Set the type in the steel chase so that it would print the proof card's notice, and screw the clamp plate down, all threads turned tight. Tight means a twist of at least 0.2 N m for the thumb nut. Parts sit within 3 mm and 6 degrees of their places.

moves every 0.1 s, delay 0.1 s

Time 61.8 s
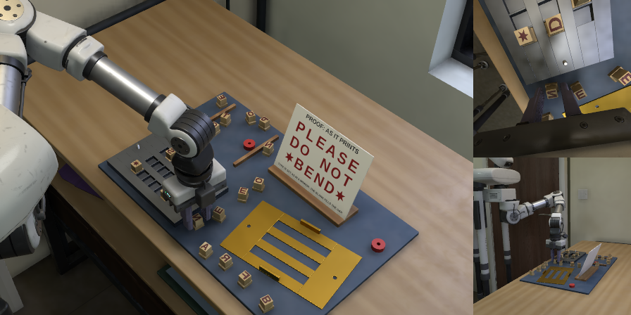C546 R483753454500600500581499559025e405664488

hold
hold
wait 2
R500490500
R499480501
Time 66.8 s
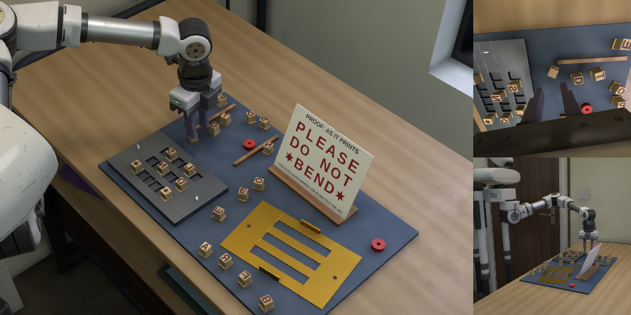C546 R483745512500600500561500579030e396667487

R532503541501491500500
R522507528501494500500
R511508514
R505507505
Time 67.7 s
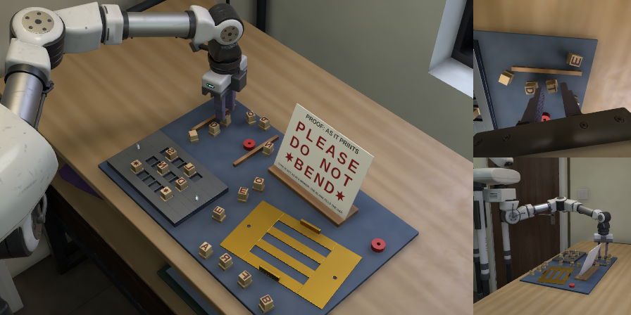C546 R496748527500600501551500586030e414673490

R500514500
R500509500500501500500
R500504499
hold
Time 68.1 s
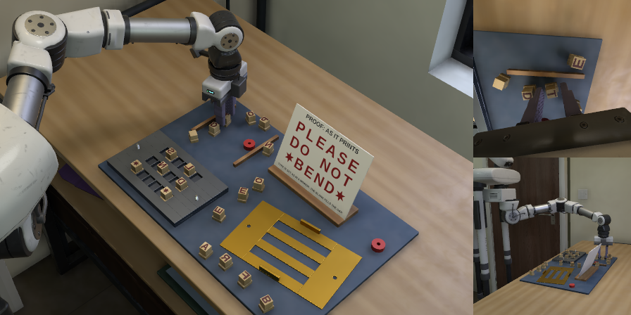C546 R496752527500600501552500585030e415675491

hold
R500500501500500500470
hold
hold
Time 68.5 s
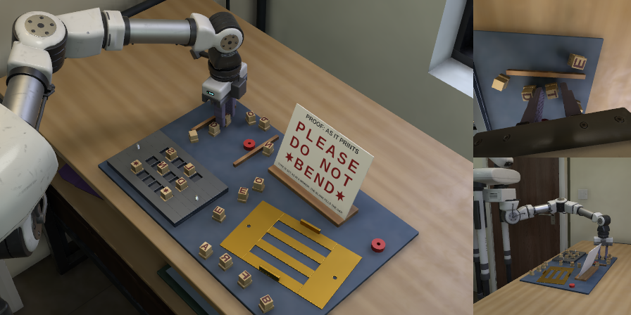C546 R496752527500600501553499585029e415676491

hold
hold
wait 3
R500490500
R499480499
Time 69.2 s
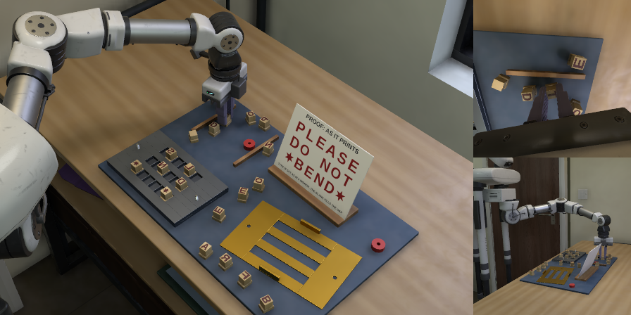C546 R496752527500600501553500585016e415676491

R492474493500502500500e488489498
R483477485500504500500e476487496
R468484475500507500500
R457493464499509500500
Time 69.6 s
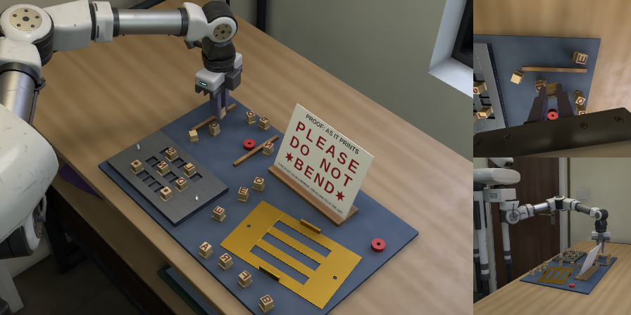C546 R489743522500600501557499582016e406669489

R449499458499510500500
R447500456499511500500
R447500456499511500500
R451500458499510500500
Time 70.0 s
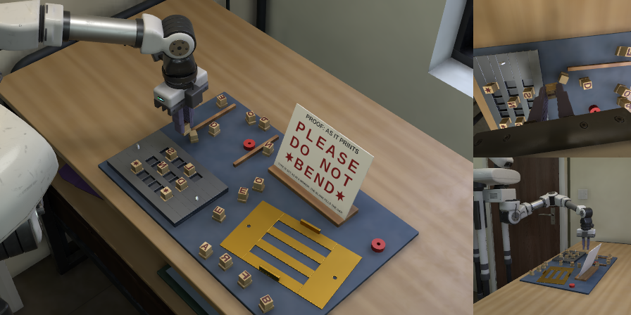C546 R469742505500600501568499573016e383664482

R461500467499508501500
R473501477499506501500
R487508488e487505495
R495515496500501500500
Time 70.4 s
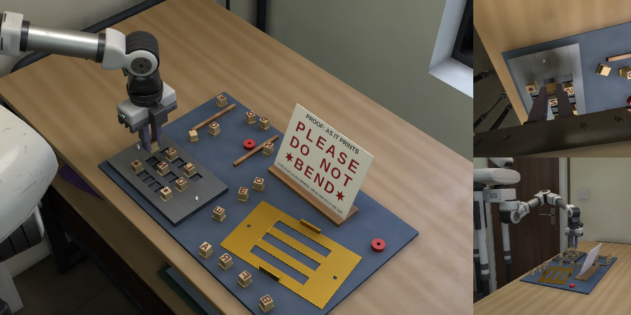C546 R457743495499600501574500567016e373661476

R500515500
R500510500
R500504500
hold
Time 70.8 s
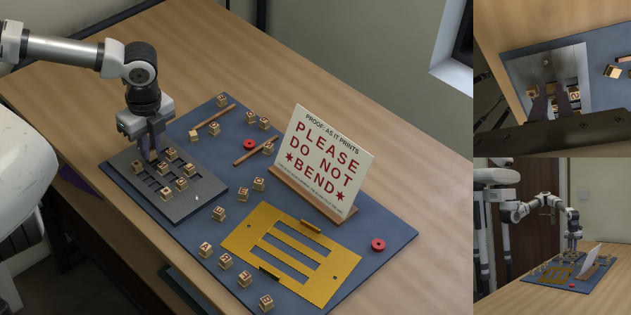C546 R457748495499600501574500567016e372664477

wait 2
R500502500
R500504500
R501505500
R501505500
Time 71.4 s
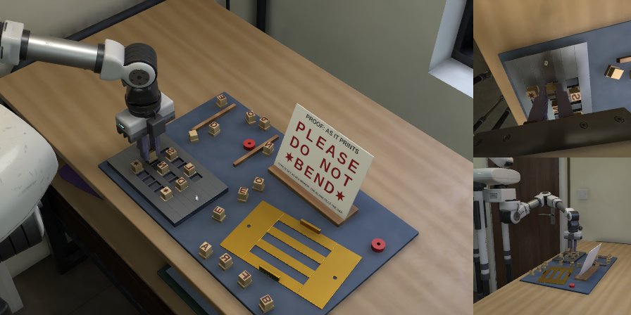C546 R457749495499600501574500567016e372665477

hold
hold
R500502500
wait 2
R499502500
R499501499
R500501499
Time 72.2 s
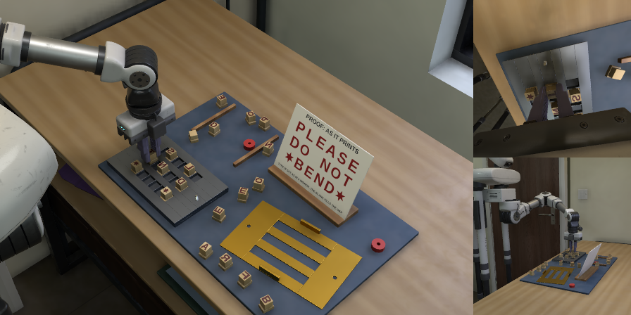C546 R457749495500600501574500567016e372665477

hold
R501500501
hold
R500500501
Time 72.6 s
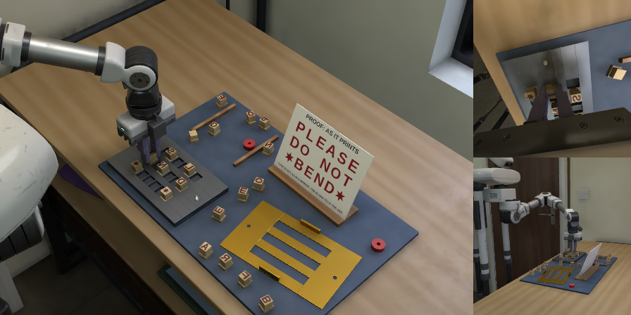C546 R457750495499600501574500567016e372666478

R499500501
R499501501
R500501500
hold
R500501500
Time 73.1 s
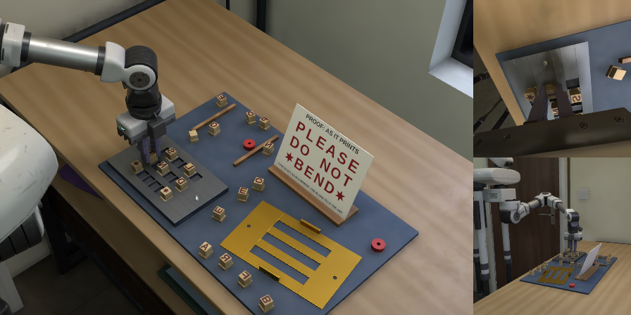C546 R457750495499600501574500567016e372666478

hold
hold
R500503500
R500505500500500500514
hold
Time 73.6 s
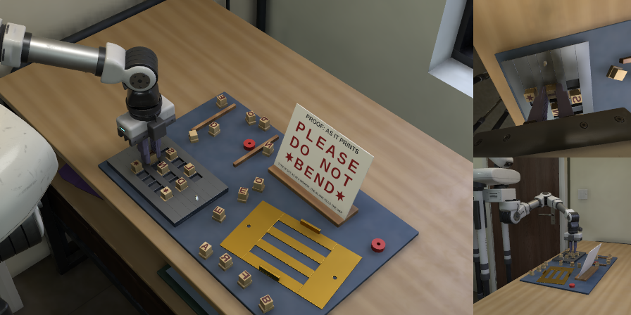C546 R457751495499600501574500567016e372666478

hold
hold
hold
hold
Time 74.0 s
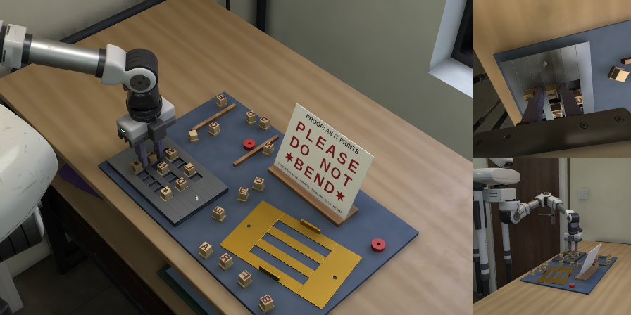C546 R457751495500600501574500567030e372666478

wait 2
R500488500
R501477501
R509479507500499500500
R519491515500498500500
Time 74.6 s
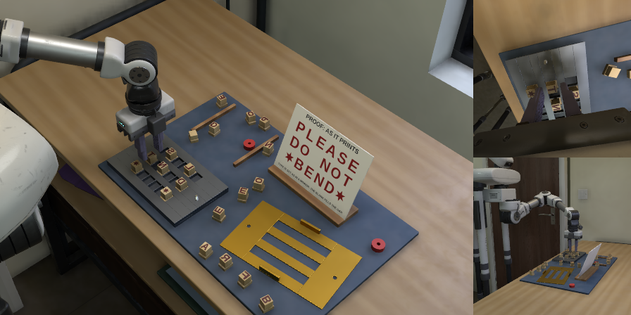C546 R457746495500600501574500567030e372664477

R537500528500496500500
R550501538500494500500
R558501543500493500500
R556501542500494500500
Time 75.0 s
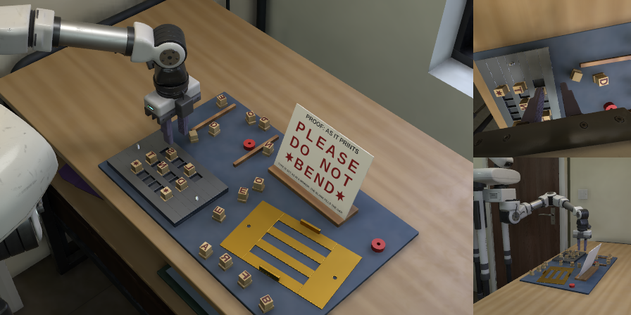C546 R473745507500600500570500571030e385665483

R545504534500495500500
R531507524501496499500
R516508512501498499500
R506506505
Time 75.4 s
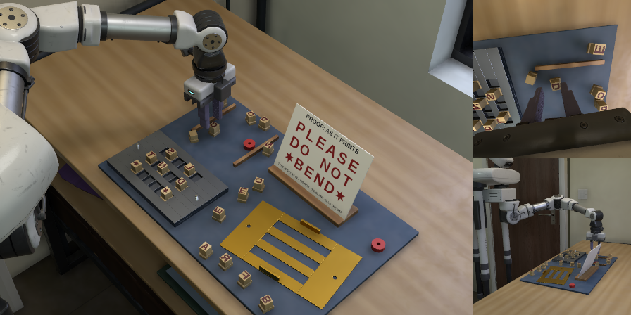C546 R489747519500600500565500576030e406671490

R500504501
hold
hold
hold
R500506499
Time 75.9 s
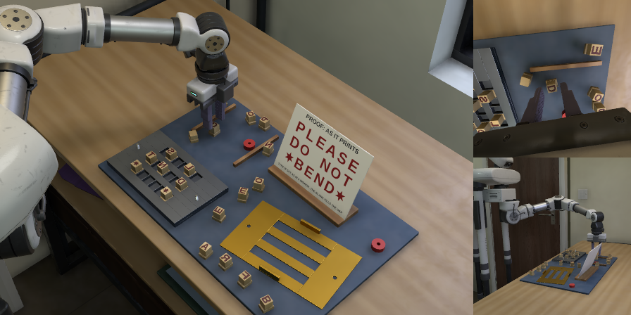C546 R489748519500600501565499576030e406671490

R500512499
R501514499500501500500
R501509500
R500504500
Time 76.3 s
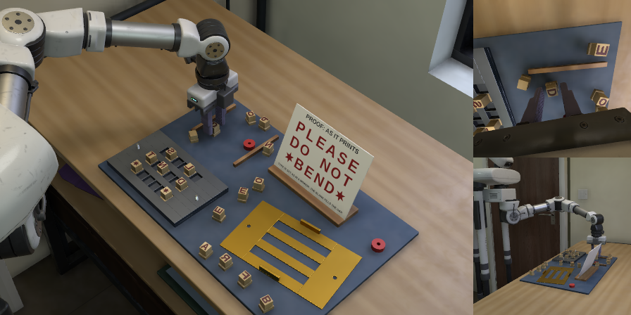C546 R490752519500600501566499575030e406674490

hold
R500501500
R500500500500500500470
R500500500
hold
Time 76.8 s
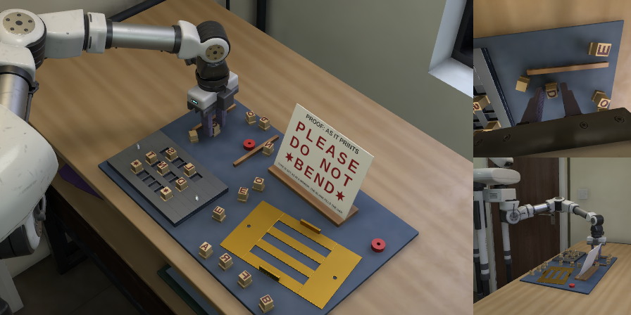C546 R490752519500600501566499575030e406674490

hold
hold
hold
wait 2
R500490500
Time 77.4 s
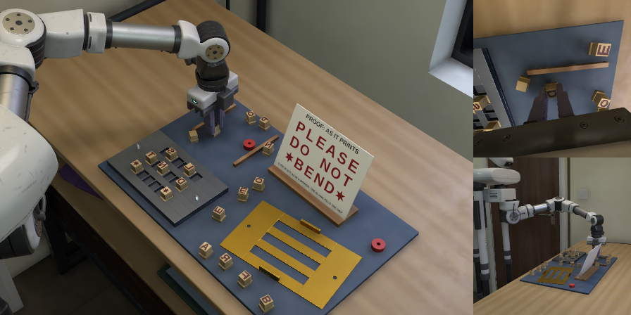C546 R490752519500600501566499575016e406674490

R500480499500501500500
R497474497500509500500
R492476493500519500500
R485485487500536500500
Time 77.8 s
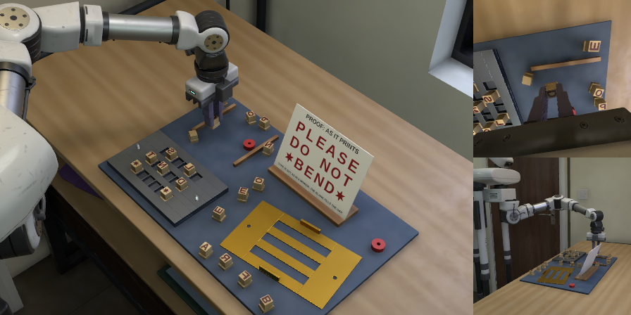C546 R489745518500600501571499570016e405671489

R481493481500550500500e475502496
R478499478500558500500
R477500478500561500500
R477500478499562500500
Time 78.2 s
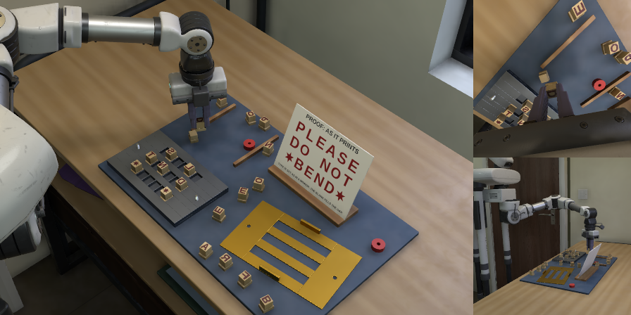C546 R480742510500600501600500499016e393670487

R476500477499562500500
R477500477499561500500
R476500477500561500500
R477500478500562500500
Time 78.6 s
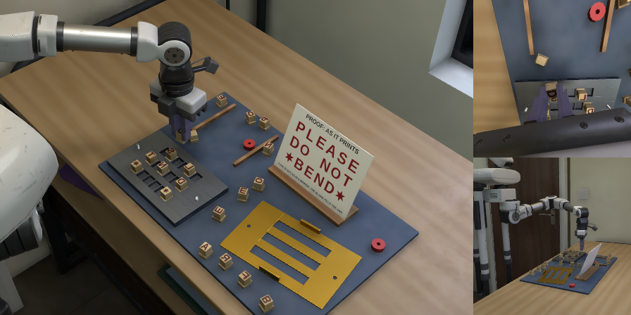C546 R470742501500600501565500424016e382672484

R476500478500562500500
R477500477499562500500
R477500477499562500500
R477500478500561500500
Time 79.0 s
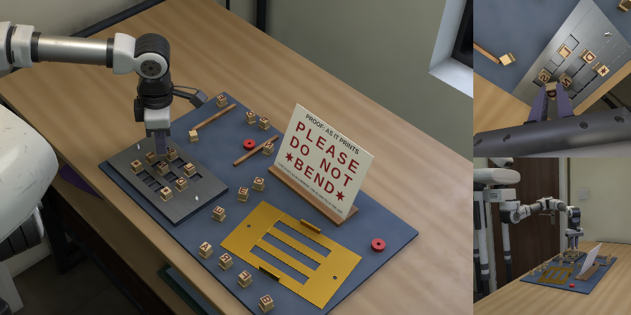C546 R461742492500600501486501401016e372674480

R478500479500558500500
R483500484500546500500
R489501489500531500500
R494508494500516501500
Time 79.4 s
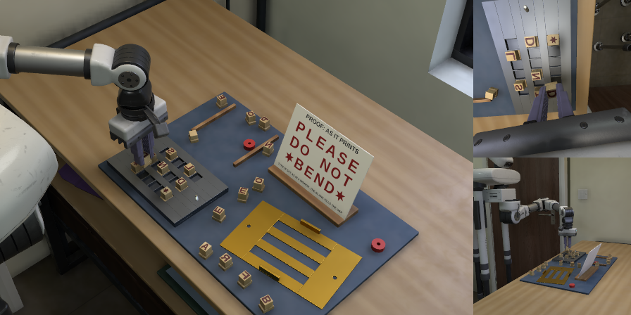C546 R454742485500600501429501429016e364676475

R498514497e500511502
R500515500e499510502
R500510501
hold
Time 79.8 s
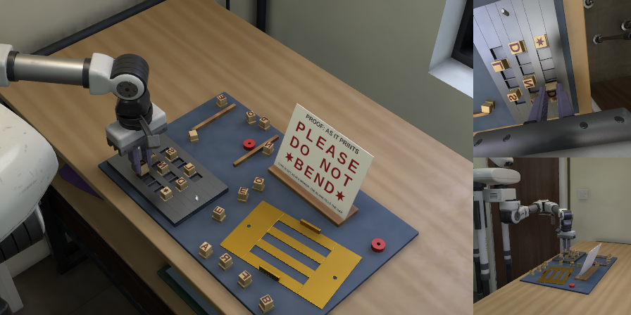C546 R453747484499600501426500433016e364678476

hold
hold
R500502500
R499504500
R499506500
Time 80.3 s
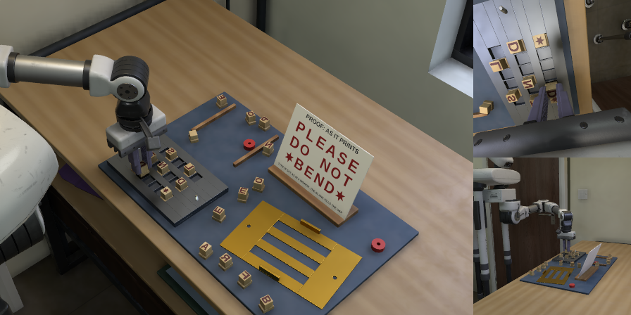C546 R453748485499600501426500433016e364679476

R499506500
hold
hold
R500500500
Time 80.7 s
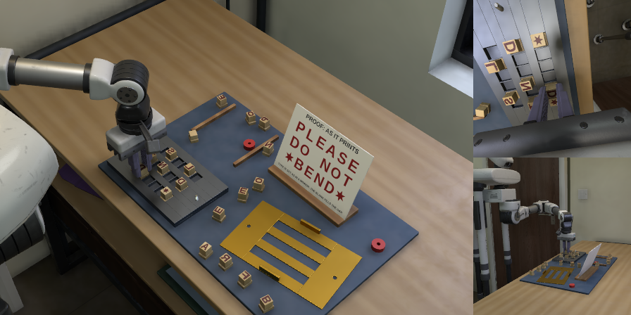C546 R453750485499600501426500433016e364680476

hold
hold
R500502500
R500505500500500499514
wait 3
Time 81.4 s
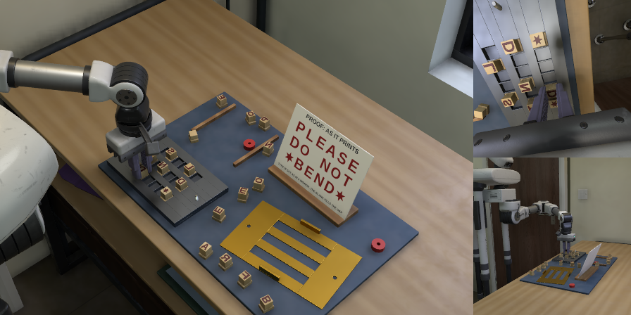C546 R453751485500600501426501433016e364681475

hold
hold
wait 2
R500487500
R501477499
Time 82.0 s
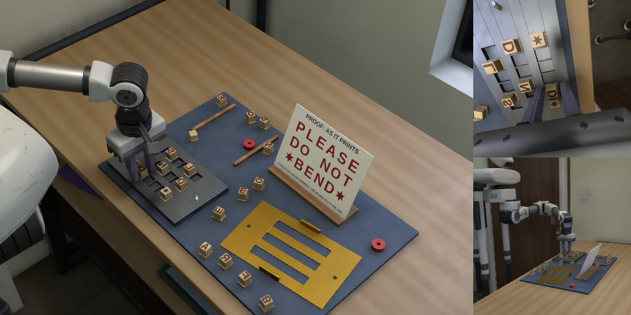C546 R453751485500600501426501433030e364681475

R505479493500499500500
R512492483
R522499469500498500500
R531500458500497500500
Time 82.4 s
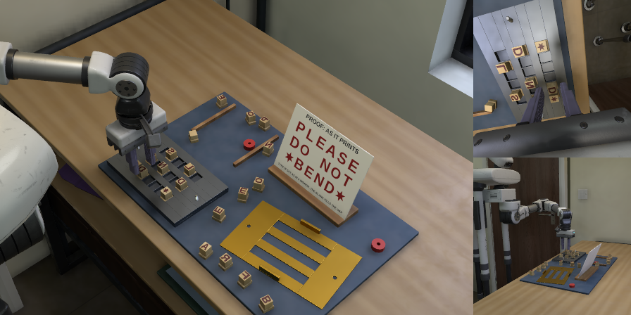C546 R456745480500600501426501432030e367677477

R535500451500496500500
R536500449499496500500
R536500449499496500500e556501522
R537500449500496500500
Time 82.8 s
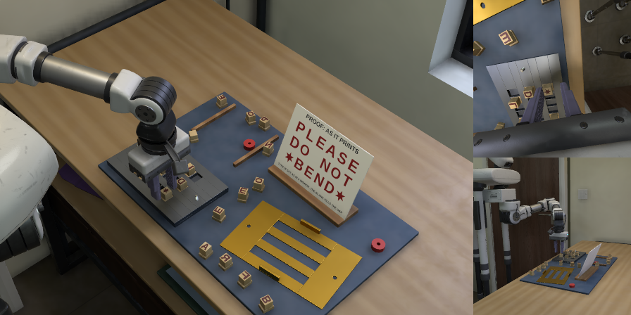C546 R470745461500600501430501428030e386675486

R536500449500496500500
R534501452500496500500
R527503462499496500500
R518506475
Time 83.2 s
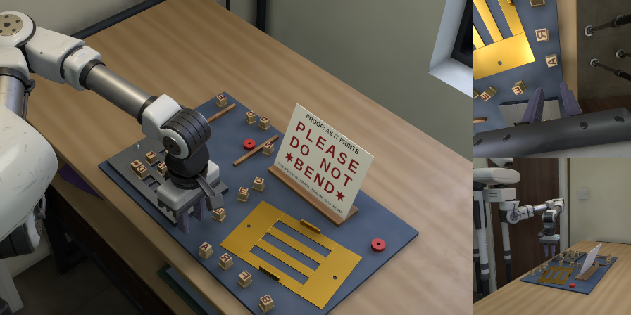C546 R484745441500600501434501425030e412675491

R509508488
R503507495500500499500
hold
hold
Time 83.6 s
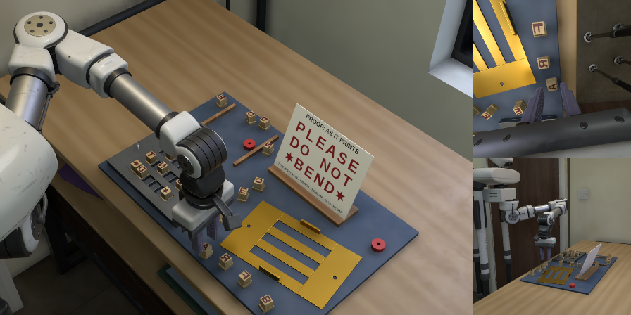C546 R487747436500600501435501424030e417676491

hold
R500507500
R500513500
R500514500
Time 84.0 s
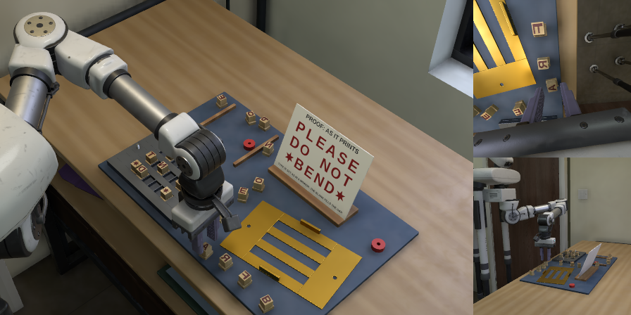C546 R487749436501600501435501424030e417677491

R500510501
hold
R500502500
hold
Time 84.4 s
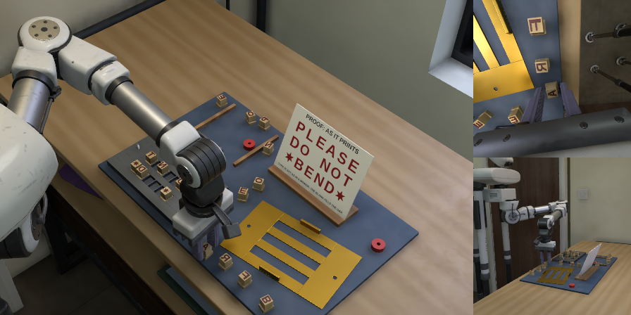C546 R487753436501600501435501424030e417679491

R500500499500500500470
hold
hold
hold
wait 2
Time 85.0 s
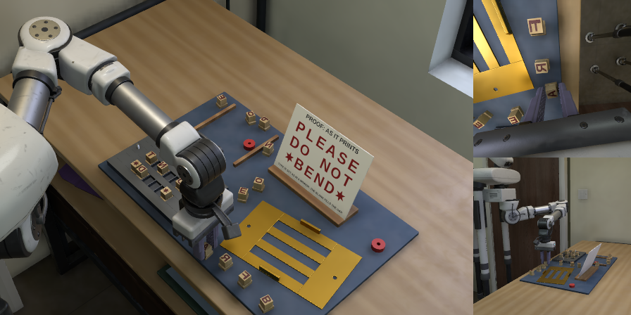C546 R487753436501600501435501424017e417679491

hold
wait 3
R500490500
R499480502
R497474510
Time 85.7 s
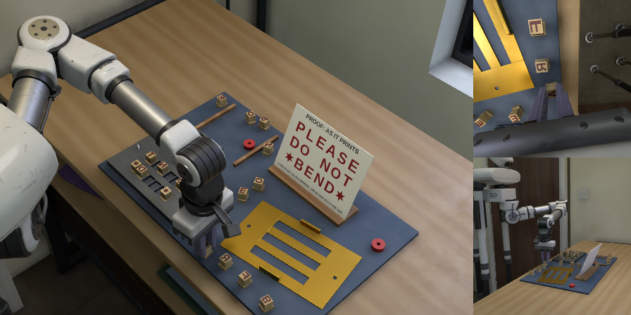C546 R487749436501600501435501424016e417677491

R494476520500501500500
R490484536500502500500
R486494550500503500500e453504496
R483500559500504500500
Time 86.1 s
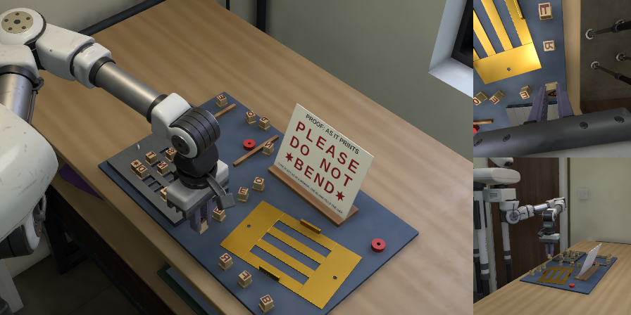C546 R484742446501600501434501425016e408673490

R482501561500504500500
R482500561500504501500
R482500561500504501500
R483500560501505500500
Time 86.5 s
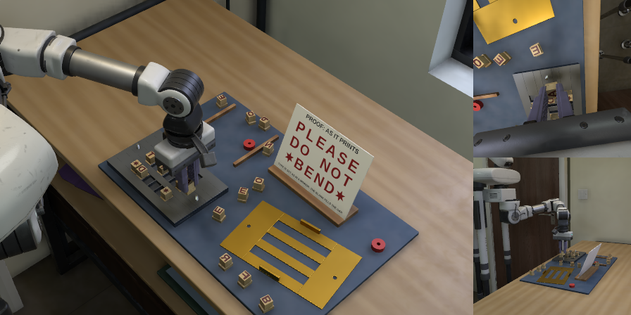C546 R476742474500600500429500429016e387677487

R484501557501504500500
R487500545501503500500
R491501531500502500500
R496508515
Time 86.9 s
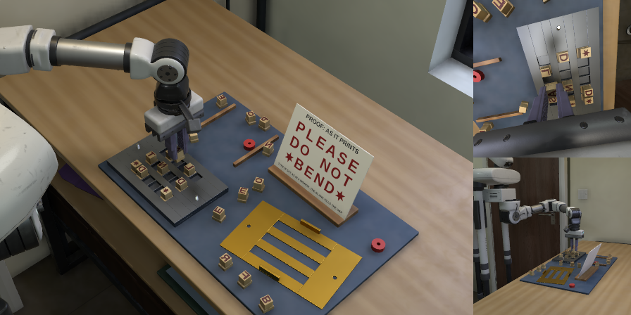C546 R471742492500600500426500433016e381678484

R499514505
R500514500
R500509499
R500504499
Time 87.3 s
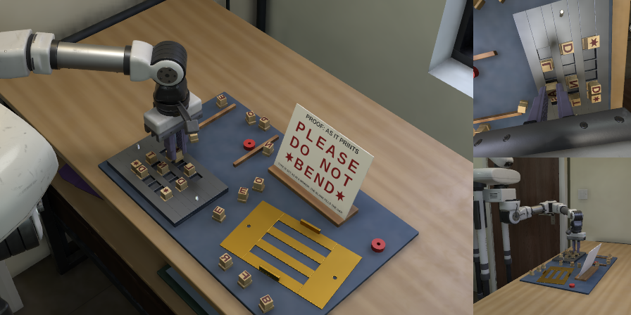C546 R471747494500600500426500433016e381680485

hold
hold
R500502500
R500504500
R500506500
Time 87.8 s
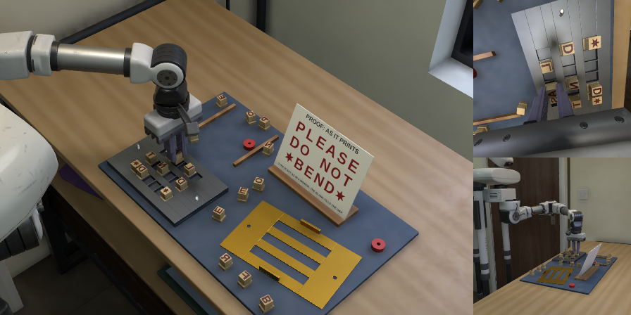C546 R471748493500600500426500433016e381681485

R500505500
R500503500
hold
hold
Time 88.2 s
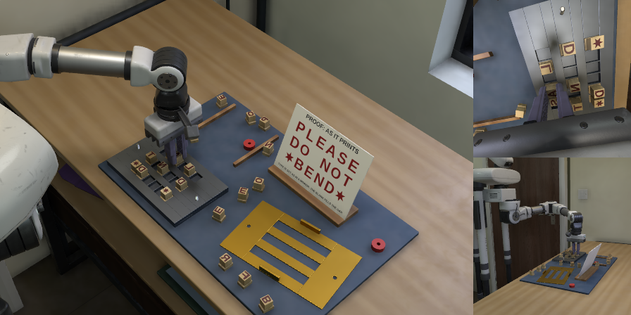C546 R471750493500600500426500433016e381681485

R500503500
R500505500500500500514
hold
hold
R500501500
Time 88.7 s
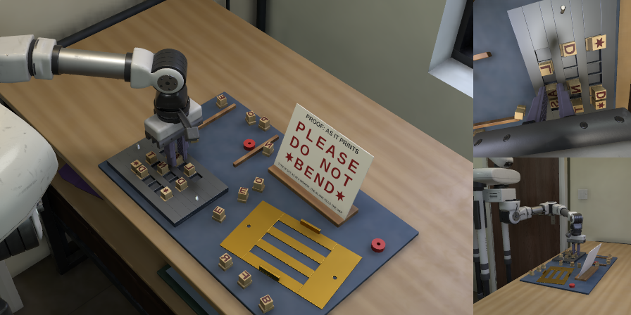C546 R471751493500600500426500433030e381682485

hold
hold
hold
R500487500
R501477500500501500500
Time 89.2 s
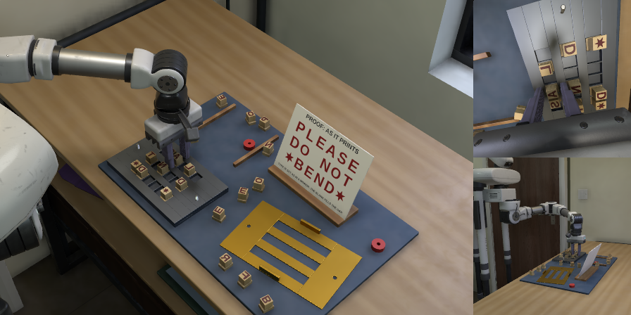C546 R471751493500600500426500433030e381682485

R508479497500507500500
R518492493500514500500
R535499487500526500500
R548501483500535500500
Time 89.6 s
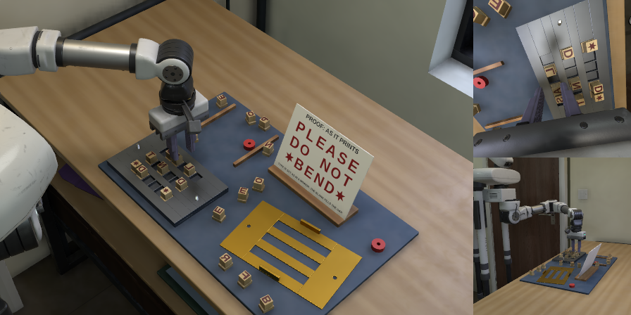C546 R477744491500600500415500448030e387679487

R556500480500542500500
R557500479501543500500
R556500479501543499500
R553501480500540499500
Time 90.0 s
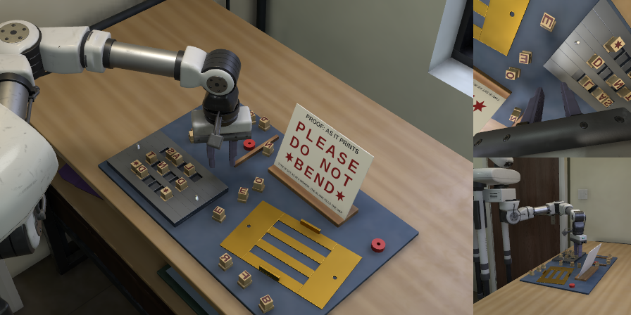C546 R497744483500600501400500496030e404680491

R542504485500532499500
R529507489500522500500
R514508495500511500500
R505506498
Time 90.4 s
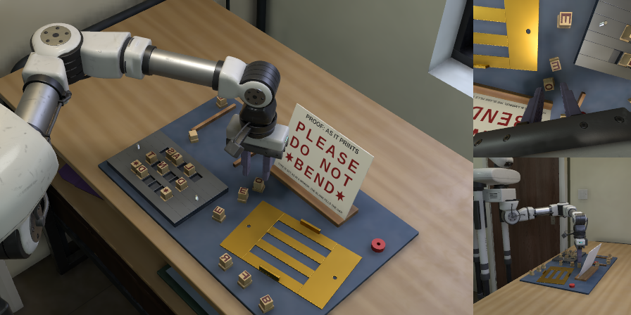C546 R513747477500600500407500536030e424682491

hold
R500501500
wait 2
R500507500
R500513500
